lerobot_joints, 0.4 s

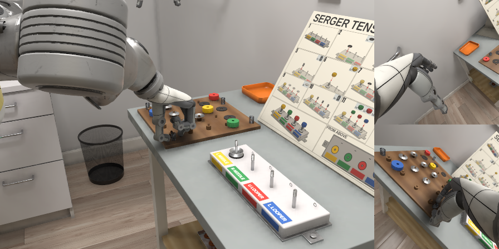R joints 88 69 -101 142 37 -59 89, 522 -131 838, 0 0 -100, 92 39 0, 12, tips 16 31 122, 18 71 124, 6 47 80, -11 44 72. L joints 62 77 -23 123 79 -98 55, 584 339 1087, 0 0 -100, -100 0 0, 104, tips 9 10 133, 25 -112 135, 6 -113 135, -11 -113 131. Torso joints 572. Base. Camera 381 -900 1222, 20 89 -41, 97 -24 -4
{"right_j1.pos": 87.6, "right_j2.pos": 68.6, "right_j3.pos": -101.5, "right_j4.pos": 142.1, "right_j5.pos": 36.5, "right_j6.pos": -58.5, "right_j7.pos": 88.9, "right_grip.pos": 11, "right_thumb_x.pos": 16.4, "right_thumb_y.pos": 30.9, "right_thumb_z.pos": 122.4, "right_index_x.pos": 18.0, "right_index_y.pos": 70.8, "right_index_z.pos": 124.0, "right_middle_x.pos": 6.2, "right_middle_y.pos": 47.1, "right_middle_z.pos": 80.2, "right_ring_x.pos": -10.7, "right_ring_y.pos": 43.5, "right_ring_z.pos": 71.8, "left_j1.pos": 62.0, "left_j2.pos": 77.1, "left_j3.pos": -23.2, "left_j4.pos": 123.1, "left_j5.pos": 78.5, "left_j6.pos": -98.0, "left_j7.pos": 54.9, "left_grip.pos": 100, "left_thumb_x.pos": 8.8, "left_thumb_y.pos": 10.0, "left_thumb_z.pos": 133.1, "left_index_x.pos": 24.9, "left_index_y.pos": -112.4, "left_index_z.pos": 134.9, "left_middle_x.pos": 6.5, "left_middle_y.pos": -112.6, "left_middle_z.pos": 135.3, "left_ring_x.pos": -11.3, "left_ring_y.pos": -113.3, "left_ring_z.pos": 131.3, "t1.pos": 571.6, "forward.pos": 0.0, "left.pos": 0.0, "turn_left.pos": 0.0}

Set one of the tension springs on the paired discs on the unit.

{"right_j1.pos": 87.6, "right_j2.pos": 68.5, "right_j3.pos": -101.5, "right_j4.pos": 142.1, "right_j5.pos": 36.5, "right_j6.pos": -58.6, "right_j7.pos": 89.0, "right_grip.pos": 2, "right_thumb_x.pos": 17.7, "right_thumb_y.pos": 37.8, "right_thumb_z.pos": 122.5, "right_index_x.pos": 19.1, "right_index_y.pos": 63.0, "right_index_z.pos": 124.3, "right_middle_x.pos": 6.0, "right_middle_y.pos": 47.3, "right_middle_z.pos": 80.5, "right_ring_x.pos": -10.7, "right_ring_y.pos": 43.4, "right_ring_z.pos": 71.9, "left_j1.pos": 62.0, "left_j2.pos": 77.1, "left_j3.pos": -23.2, "left_j4.pos": 123.1, "left_j5.pos": 78.5, "left_j6.pos": -98.0, "left_j7.pos": 54.9, "left_grip.pos": 100, "left_thumb_x.pos": 8.8, "left_thumb_y.pos": 10.0, "left_thumb_z.pos": 133.1, "left_index_x.pos": 24.9, "left_index_y.pos": -112.4, "left_index_z.pos": 134.9, "left_middle_x.pos": 6.5, "left_middle_y.pos": -112.6, "left_middle_z.pos": 135.3, "left_ring_x.pos": -11.3, "left_ring_y.pos": -113.3, "left_ring_z.pos": 131.3, "t1.pos": 571.7, "forward.pos": 0.1, "left.pos": -0.1, "turn_left.pos": 0.0}
